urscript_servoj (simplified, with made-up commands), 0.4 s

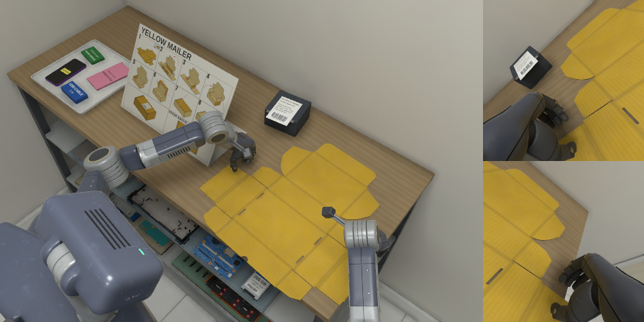R joints 41 78 -79 79 57 -75 40, 609 -220 912, -12 1 -99, 99 -6 -12, 36, tips 15 21 124, 21 72 126, 4 72 125, -12 73 122, -28 75 109. L joints 36 74 -71 70 55 -74 26, 636 214 910, -12 1 -99, -99 7 12, 36, tips 15 -21 125, 21 -72 126, 4 -72 125, -12 -73 122, -28 -75 109. Torso joints 530. Base. Camera -31 -360 2011, 48 41 -78, 65 -76 0
right: servoj([0.7190, 1.3629, -1.3770, 1.3755, 0.9957, -1.3074, 0.7021])
right: rq_move(159)
right: set_thumb([0.015, 0.021, 0.124])
right: set_index([0.021, 0.072, 0.126])
right: set_middle([0.004, 0.072, 0.125])
right: set_ring([-0.012, 0.073, 0.122])
right: set_little([-0.028, 0.075, 0.109])
left: servoj([0.6320, 1.2960, -1.2415, 1.2296, 0.9683, -1.2988, 0.4553])
left: rq_move(159)
left: set_thumb([0.015, -0.021, 0.125])
left: set_index([0.021, -0.072, 0.126])
left: set_middle([0.004, -0.072, 0.125])
left: set_ring([-0.012, -0.073, 0.122])
left: set_little([-0.028, -0.075, 0.109])
set_torso([0.530])
set_base([0.000, 0.000, 0.0000])

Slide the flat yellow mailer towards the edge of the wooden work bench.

right: servoj([0.7212, 1.3455, -1.3856, 1.3726, 0.9793, -1.2924, 0.7028])
right: rq_move(160)
right: set_thumb([0.015, 0.021, 0.125])
left: servoj([0.6317, 1.2833, -1.2460, 1.2274, 0.9575, -1.2870, 0.4552])
left: rq_move(160)
left: set_little([-0.028, -0.076, 0.109])
